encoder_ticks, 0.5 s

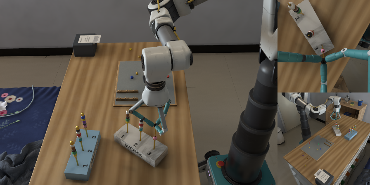R joints 67 6 -84 101 68 -97 -72, 458 149 941, -1 0 -100, -97 26 1, 10, tips 0 -12 167, 10 5 167, -10 6 167. Torso joints 460. Base. Camera 552 836 1729, -4 -75 -66, -100 9 -4
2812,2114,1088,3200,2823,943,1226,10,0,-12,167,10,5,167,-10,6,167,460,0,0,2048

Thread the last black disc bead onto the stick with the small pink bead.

2802,2114,1077,3190,2810,955,1220,0,0,-10,166,7,5,167,-7,4,166,460,0,0,2048
